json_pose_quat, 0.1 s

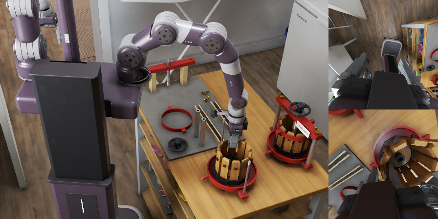R 35 -585 140, 0 0 -100, -100 -4 0, 32. L 346 225 386, 0 0 -100, 0 -100 0, 94. Base. Camera -1302 -405 1408, 77 6 -64, 8 -100 1
{"right": {"position": [0.035, -0.585, 0.140], "rotation": [0.001, 0.721, -0.693, 0.001], "gripper": 0.032}, "left": {"position": [0.346, 0.225, 0.386], "rotation": [0.000, -1.000, 0.000, 0.001], "gripper": 0.094}, "base": [0.000, 0.000, 0.000]}

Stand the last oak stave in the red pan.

{"right": {"position": [0.035, -0.586, 0.140], "rotation": [0.003, 0.721, -0.693, 0.001]}}
